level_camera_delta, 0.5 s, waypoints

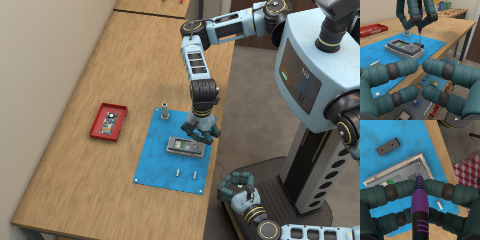R 65 1059 756, 0 100 -3, 80 -1 -59, 3, tips 18 -10 107, 19 9 107, -19 5 109, -19 -4 109. L 148 1059 616, -42 12 90, 91 0 42, 3, tips 19 10 109, 19 -10 109, -19 -10 109, -19 10 109. Base. Camera 1135, 0 79 62, 100 0 0

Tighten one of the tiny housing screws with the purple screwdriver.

R494500506501548500497t499510493i509485485m500482484r500518483 L499500500500500500499t500500499i500500500m500500500r500499500
